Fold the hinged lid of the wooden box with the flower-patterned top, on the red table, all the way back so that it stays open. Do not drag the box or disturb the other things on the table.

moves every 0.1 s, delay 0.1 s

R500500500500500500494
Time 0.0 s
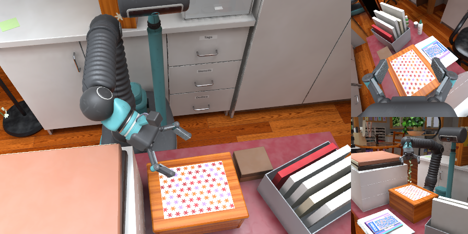C554 R502649334581550469462504408096e442641445

R500503503499500503500
R501507507496499507488
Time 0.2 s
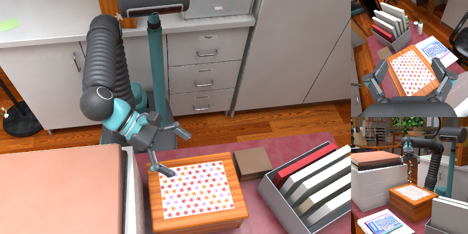C554 R502649335580551469462503408093e442641446

R502511512494499511500
R503514515493499514494
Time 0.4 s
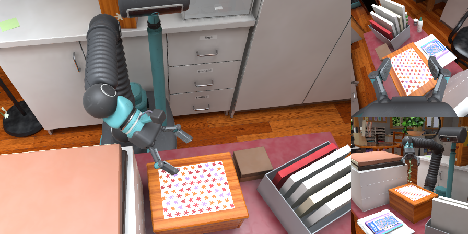C554 R503652337577555467463496407084e440642448

R503515516493498515500
R503516516492498516493
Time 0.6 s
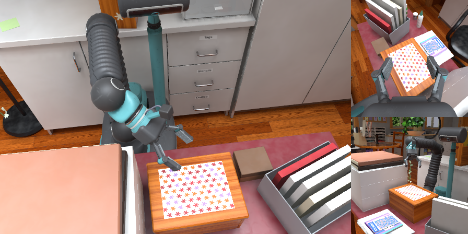C554 R504655340571561465465487407078e437643450

R503517516492499516500
R503516516492499516494
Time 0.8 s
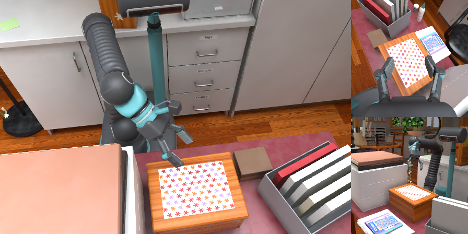C554 R504659344563567461468477408071e432644452

R502516515492498516500
R502516515492498516500
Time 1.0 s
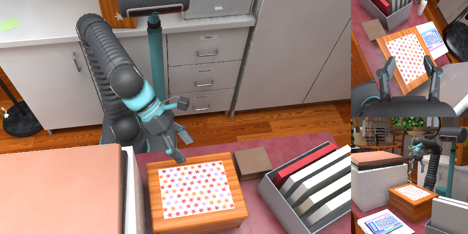C554 R505662347556572458472468409065e426645452

R502517515492498516500
R503517515492498516500
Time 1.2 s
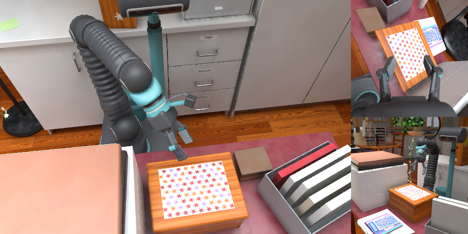C554 R505666350548575454478460411065e420646451

R503517514492499517500
R503518514492499517500
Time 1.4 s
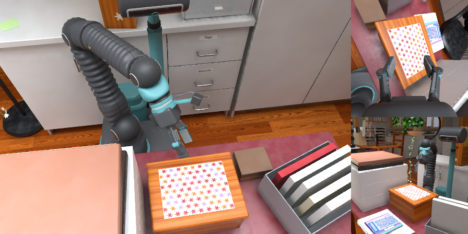C554 R506669353539577450484452414065e415646447

R502518513492498516500
R502518513492498516500
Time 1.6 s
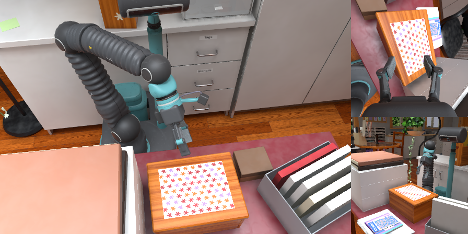C554 R507673356531578446491446416065e411646442

R503518512493499516500
R503518512493499516500
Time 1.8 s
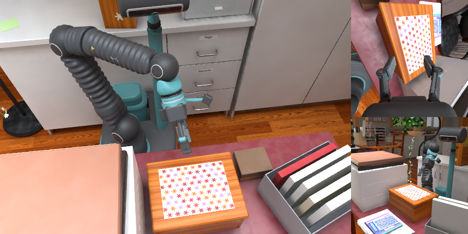C554 R507677359522578442498440420065e409646436

R502516510493498514500
R502514508494498512500
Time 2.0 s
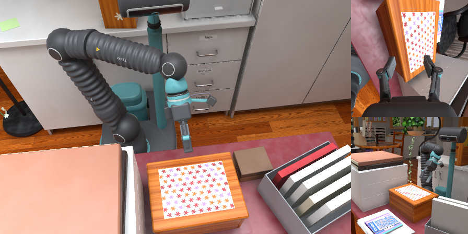C554 R508680361514577438506436423065e409645431

R501509505496499508500
R500504502
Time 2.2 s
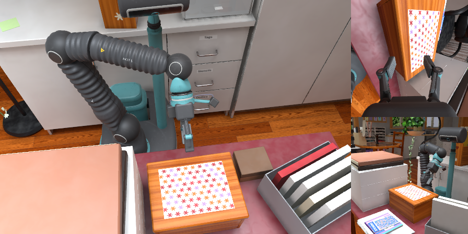C554 R508683362510575435511434425065e410644428

hold
hold
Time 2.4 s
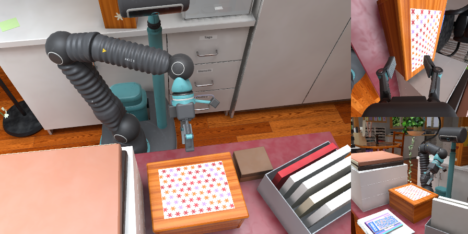C554 R508683362510575435511434426065e410644428

R501501500
R501509497499500500500
R501517493498500500500
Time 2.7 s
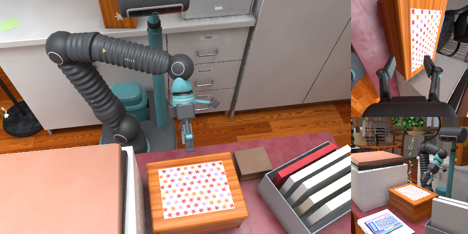C554 R508683362510575435511434426065e410644428

R502522489497500499500
R502522487496500499500
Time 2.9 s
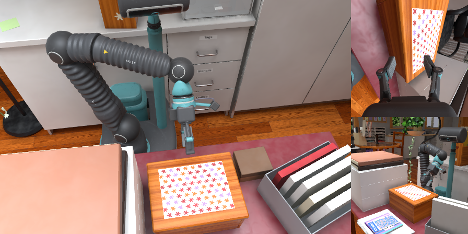C554 R508688360510574433511433427065e411644429

R502518487497500499500
R502511487497500500500
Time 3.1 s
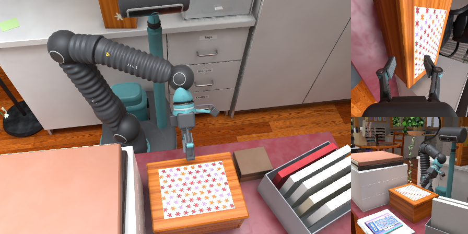C554 R509692358510572431511431429065e413643429

R502505488
R501501490
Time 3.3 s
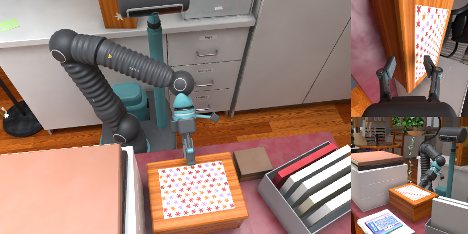C554 R509694355510571430511429430065e414643430

R500497494
R500493498
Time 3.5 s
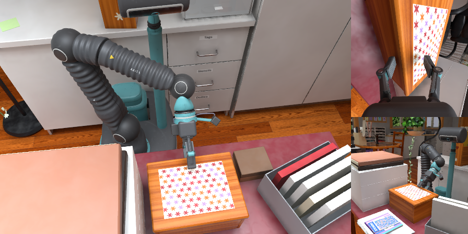C554 R510694353510571430510429430065e415643430

R501487500
R501481499
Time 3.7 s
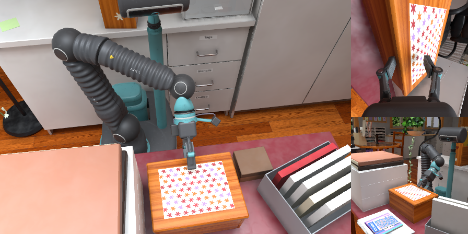C554 R510693353510571430511429430065e415643430

R501473496501500500500
R501468493503500500500
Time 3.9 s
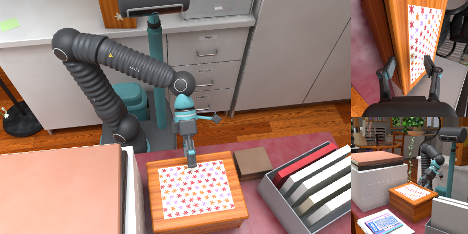C554 R510688353510571430511430430066e415643430

R501467491503500500500
R501471490502500500500
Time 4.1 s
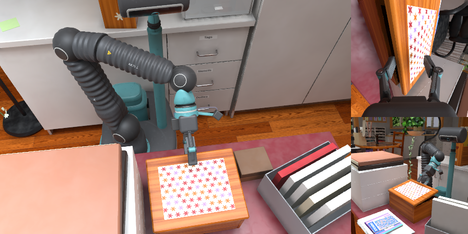C554 R510681351510573432511431428066e417642431

R501482493501500500500
R500493497
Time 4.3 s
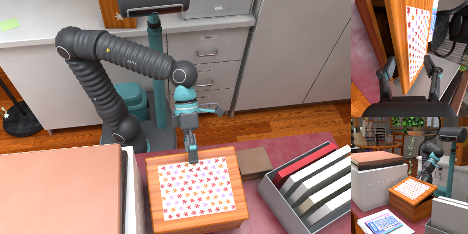C554 R510675349510574433511433427066e419642431

hold
hold
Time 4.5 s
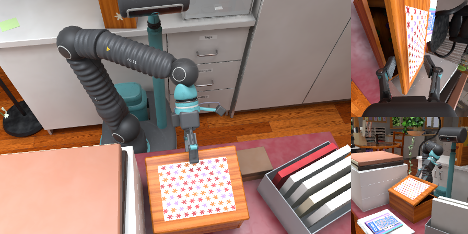C554 R510675349510574434511433427065e419642431

R501489495501500500500
R502478488502500501492
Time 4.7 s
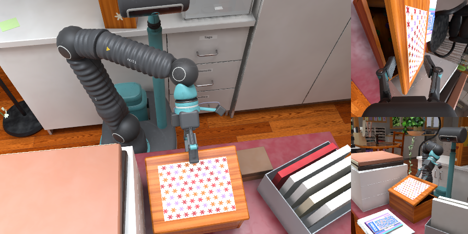C554 R510675349510574434511433427065e420642431

R503470481504500501500
R503468475504500500483
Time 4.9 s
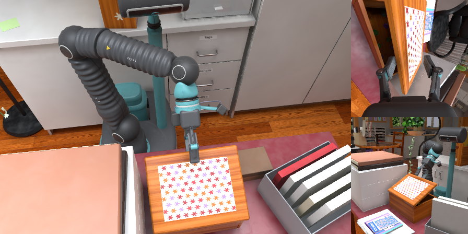C554 R511669346509576435511435425066e424640430

R504470469504500500500
R505474465504500501480
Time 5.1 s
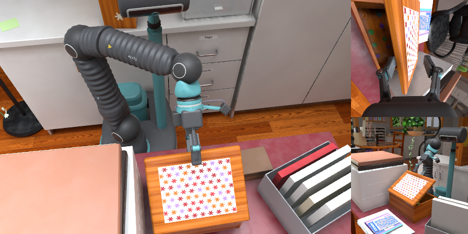C554 R511662340510578438511437423061e430639429

R506479462504500501500
R506483460504500501500
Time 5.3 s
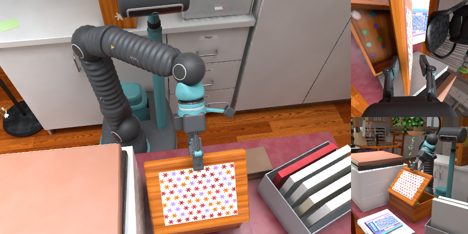C554 R513657333509580441512440421045e438638424

R506485459504500501500
R506487459503500501500
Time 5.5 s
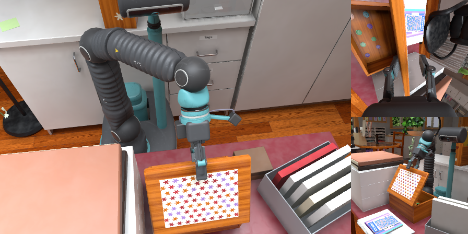C554 R514653324508582444512443419045e445637418

R506489459503500500500
R506493459504500500500
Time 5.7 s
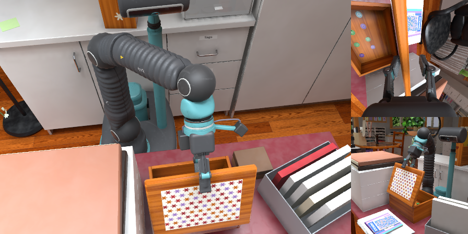C554 R515650316508584446512445417045e452638411

R505497461504500501500
R505500466503500501500
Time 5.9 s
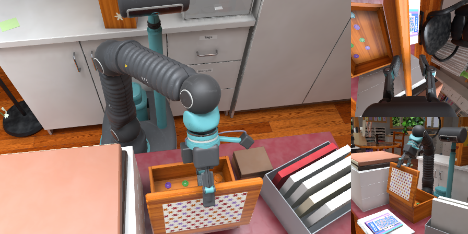C554 R516649307508586449512449415045e458639403

R504501474
R503501481
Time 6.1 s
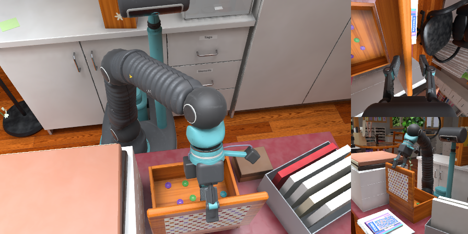C554 R517649300507587451513451414045e461640397

R502501488
R501501493
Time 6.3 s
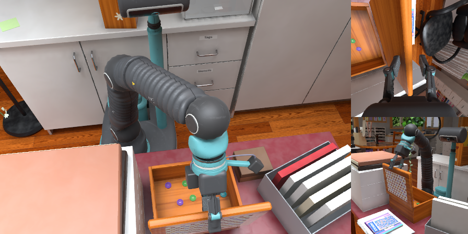C554 R518649297507587451513451414045e463641395

hold
R500500499
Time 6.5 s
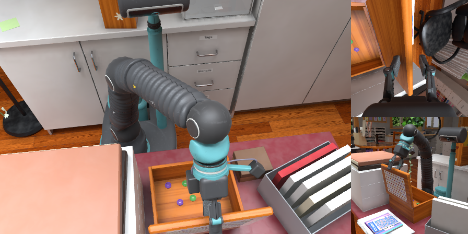C554 R518650296507587451513450414045e463641394

hold
hold
R499496502500500500540
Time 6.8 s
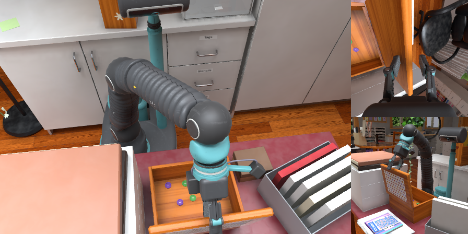C554 R518650296507587451513450414045e463641395

R499490506500500500540
R498480511498500500540
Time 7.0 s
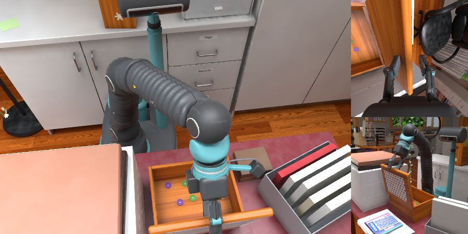C554 R518648297507587451513450414045e463641395

R498471516497500499540
R497461522496500499540
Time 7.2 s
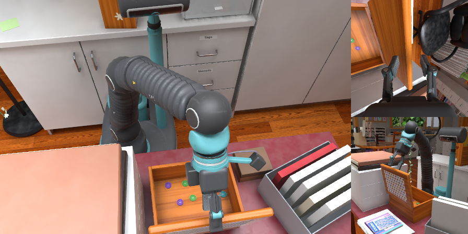C554 R517642300508585449513448415066e463641396

R497457525496500499530
R496459523496500500500
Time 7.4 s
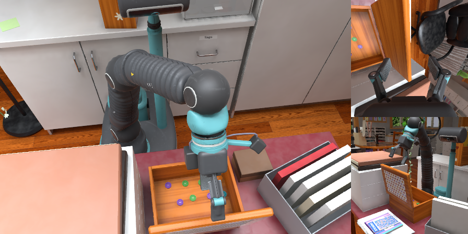C554 R517633305508584446512445417086e463641397

R497468517497500500500
R499482510498500500500
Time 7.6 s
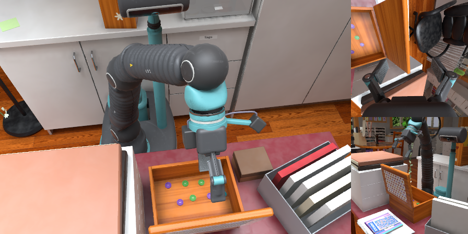C554 R516625309508582444512443418096e464641397

hold
R500500500
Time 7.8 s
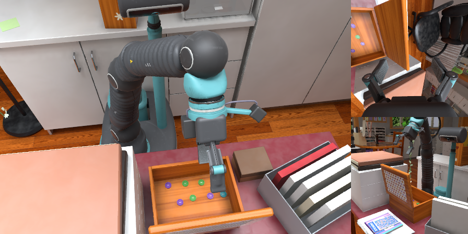C554 R516624310508582443512443419096e464641397

hold
hold
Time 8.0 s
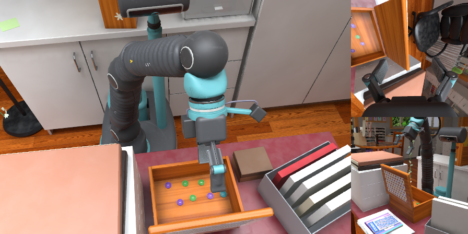C554 R516624310508582443512443419096e464641397

hold
hold
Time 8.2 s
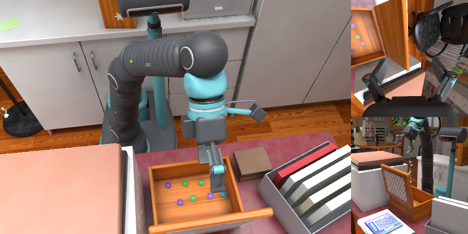C554 R516624310508582443512443419096e464641397

hold
hold
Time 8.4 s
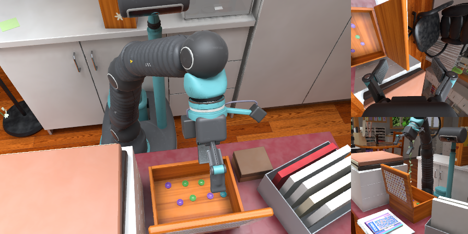C554 R516624310508582443512443419096e464641397

hold
hold
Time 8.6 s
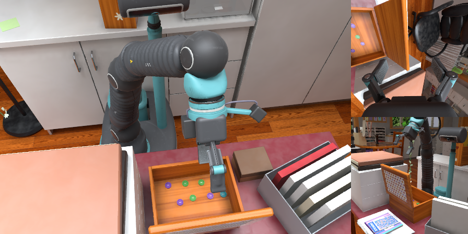C554 R516624310508582443512443419096e464641397

done
